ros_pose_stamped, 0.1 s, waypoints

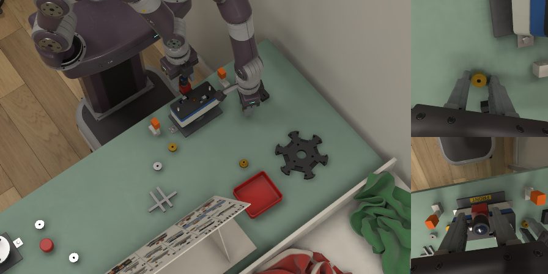R 291 52 134, 7 0 -100, -2 100 0, 44. L 419 187 23, 0 -1 -100, -93 36 -1, 33. Base. Camera 1168 -433 1833, -37 23 -90, 58 81 -3
right_pose: {position: {x: 0.2905, y: 0.0521, z: 0.1337}, orientation: {x: -0.011, y: 0.999, z: -0.001, w: 0.036}}
right_gripper: {position: 0.0435}
left_pose: {position: {x: 0.4194, y: 0.1873, z: 0.0234}, orientation: {x: 0.567, y: -0.824, z: 0.004, w: 0.000}}
left_gripper: {position: 0.0333}
base: {forward: 0.0000, left: 0.0000, turn_left: 0.000}

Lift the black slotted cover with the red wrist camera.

right_pose: {position: {x: 0.2902, y: 0.0519, z: 0.1347}, orientation: {x: -0.013, y: 0.999, z: 0.000, w: 0.035}}
left_pose: {position: {x: 0.4194, y: 0.1870, z: 0.0461}, orientation: {x: 0.568, y: -0.823, z: 0.005, w: -0.002}}
left_gripper: {position: 0.0341}
base: {forward: 0.0004, left: 0.0002, turn_left: -0.001}
